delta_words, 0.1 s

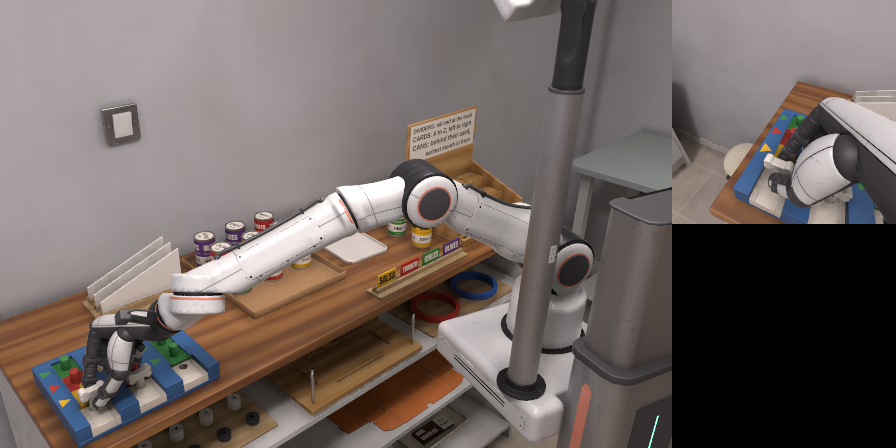R -429 759 885, -38 88 -30, -71 -6 70, 3, tips 21 47 177, 23 80 179, 9 62 95, -14 59 84, -31 58 76. Base. Camera 820, 0 44 90, 100 0 0

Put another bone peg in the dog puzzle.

R down 1 near 1 close 1t500500499i500499500m500500500r500500500l500501499 B500500500
